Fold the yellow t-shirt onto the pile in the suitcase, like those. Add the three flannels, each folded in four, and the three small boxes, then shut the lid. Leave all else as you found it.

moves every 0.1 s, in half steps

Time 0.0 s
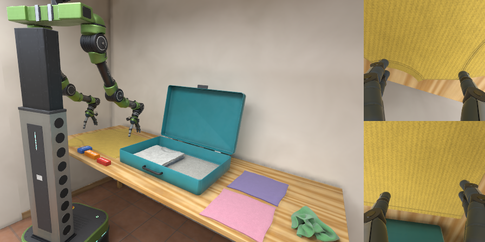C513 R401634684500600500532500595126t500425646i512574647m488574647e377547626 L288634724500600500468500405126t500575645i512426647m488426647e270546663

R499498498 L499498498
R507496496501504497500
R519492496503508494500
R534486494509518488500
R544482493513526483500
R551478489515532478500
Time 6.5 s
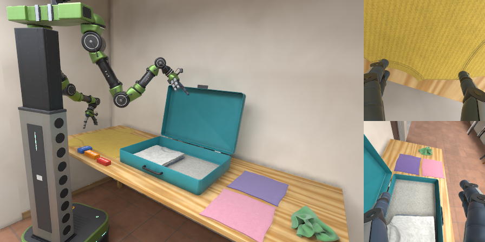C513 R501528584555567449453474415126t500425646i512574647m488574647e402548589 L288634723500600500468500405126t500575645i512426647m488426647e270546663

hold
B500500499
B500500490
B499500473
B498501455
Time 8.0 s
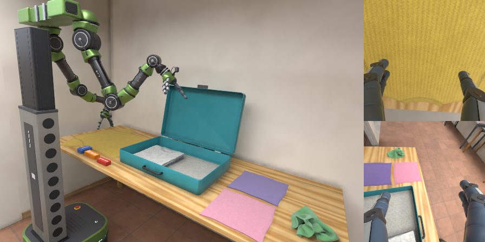C513 R493528530540566437432474431126t500425646i512574647m488574647e399548561 L324634721500600500444500417126t500575645i512426647m488426647e291546668

hold
R494514517499494503500t500504500i500496500m500496500 L492500491502502499500t500496500i500504500m500504500
R494532541501486506500t500512500i500488500m500488500 L484502484503506498500t500488500i500512500m500512500
R491550568500476512500t500512500i500489500m500489500 L476504475507510496500t500488500i500512500m500512500
R487562581500468516500t500511499i500490499m500490499 L470506469510512494500t500489500i500511500m500511500
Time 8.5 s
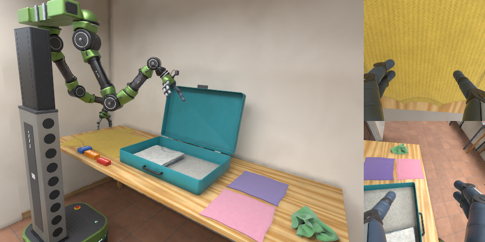C513 R492533537542568440439472426108t500437646i512562647m488562647e397550562 L322635719501600502441502419108t500563646i512438647m488438647e289548664

R484570592501464518500t500511499i500490499m500490499 L467506464512514493500t500489500i500511500m500511500
R481578599501460518500t500511500i500489500m500489500 L467506459512514493500t500489500i500511500m500511500
R476580602501460518500t500512500i500488500m500488500 L466506457512516493500t500489500i500511500m500511500
R473582604501460518500t500513500i500487500m500487500 L463508457512516493500t500489500i500511500m500511500
R466582605501460518500t500512500i500488500m500488500 L463508457510516494500t500489500i500511500m500511500
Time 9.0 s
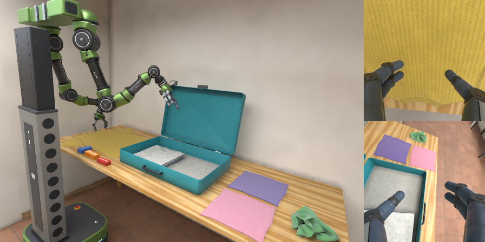C513 R489549557547574452464466413072t500455645i512544646m488544646e388553567 L316636711507599510433512426075t500546646i512455647m488455647e280555650

R463582603501460518500t500512500i500488500m500488500 L461508458510516497500t500489500i500511500m500511500
R456580602501460518500t500512500i500488500m500488500 L462506455506518499500t500489500i500512500m500512500
R451580598502460520500t500504500i500497500m500497500 L461506453503518501500t500488500i500512500m500512500
R445578597502460520500t500509498i500493499m500493499 L460504451501520502500t500495499i500504499m500504499
R442578594502460520500t500503500i500497500m500497500 L458504452499520503500t500484496i500512497m500512497
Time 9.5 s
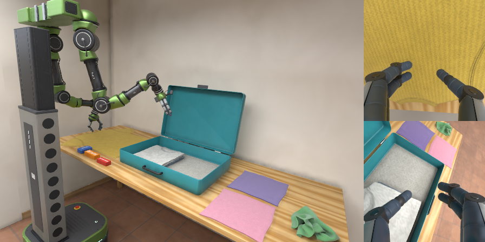C513 R481565577549580465493464407046t500469645i512532646m488532646e378556569 L309637702508599512425514435045t500531645i512469646m488469646e273557638

R435576591503460517500t500503500i500495500m500495500 L457504451499520503500t500496499i500503499m500503499
R430576590503460517500t500506499i500495499m500495499 L457504451500520504500t500488497i500510498m500510498
R425574586503460517500t500517495i500487497m500487497 L457504451500518504500t500505502i500498502m500498502
R419574584504460519500t500503500i500497500m500497500 L457504451500520504500
R416572579504460519500t500494502i500503501m500503501 L457504451499520503500i500496501m500496501
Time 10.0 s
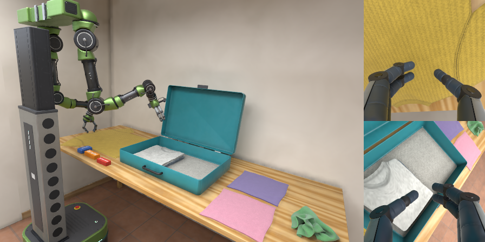C513 R467580595547586479523466409028t500479643i512523645m488523645e368557569 L301638693507599511417512446038t500528645i512473647m488473647e266558628

R413572576504460519500 L459504450499520503500
R407570571504460519500 L459504450499520503500i500499500m500499500
R402568566504460519500 L459504450499520505500
R397566562506460518500 L459504450499520505500
R394564557506462518500 L457504451499520505500
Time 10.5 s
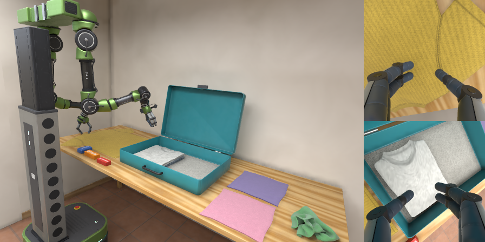C513 R449594609540592493550472418040t500471645i512528646m488528646e359558567 L293639683506599509410509458040t500529646i512472647m488472647e260557618

R391562552506462518500 L459504450498520504500
R387560548505462520500 L457504451498520504500
R383560541505462520500 L460502451497520502500
R381558535505462520500 L460502451498520504500
R378556529507462519500 L459502450498520504500
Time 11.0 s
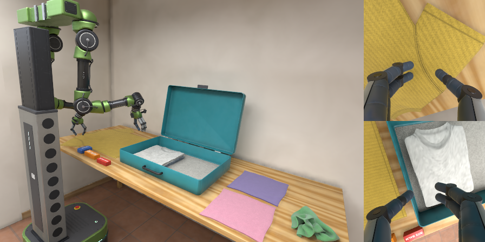C513 R426607619528596504572482433040t500471645i512528646m488528646e350558562 L285640674505600506405506470040t500529646i512472647m488472647e253555609

R377552523507464519500 L459504450498520504500
R376552514508464521500 L459504450498520504500
R378554506505464520500 L459502450497520502500
R384562491502468520500 L460502451498520504500
R393568479497474518500 L459502450496520505500
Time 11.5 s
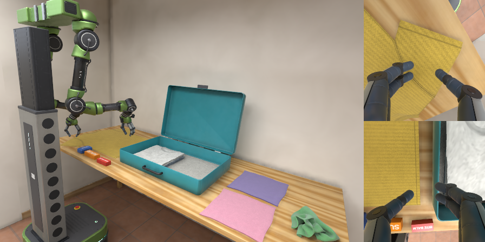C513 R403618621514598512587494452040t500471645i512528646m488528646e342556555 L277641664503600504401504484040t500529646i512472647m488472647e247552601

R404576463491482517500 L460504451496520505500
R414584453487486514500 L460504451496520505500
R424588445485490514500 L461504453498520504500
R432586443484490512500 L464502454498520504500
R441578446485492511500 L468502461497518502500
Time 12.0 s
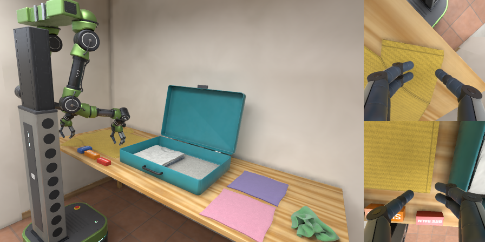C513 R386634612503600504592499460040t500471645i512528646m488528646e337554550 L269641655501600501400501497040t500529646i512472647m488472647e241547594

R449568453489494509500 L473502465497514502500
R467546468 L481502476
L490500487
R493510492 L495500496500502500500
hold
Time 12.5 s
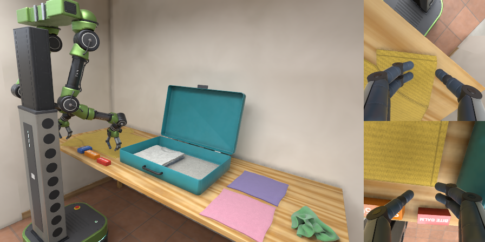C513 R381641607500600501592500462040t500471645i512528646m488528646e336554548 L266642651500600500400500502040t500529646i512472647m488472647e238545591

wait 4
R501500502
R503500501
hold
R503500501
hold
hold
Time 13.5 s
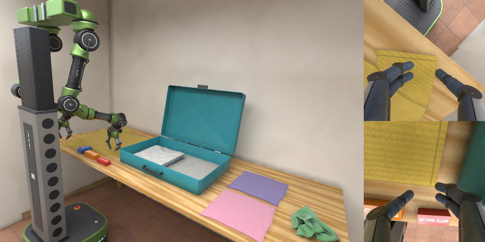C513 R381642607500600501592500462040t500471645i512528646m488528646e336554549 L266642652500600500400500502040t500529646i512472647m488472647e238545591

hold
R500510500 L502510499
R499524503 L503522498500502500500
R499542505 L506542499
R498554508 L509554499500504500500
R500552507 L509554499
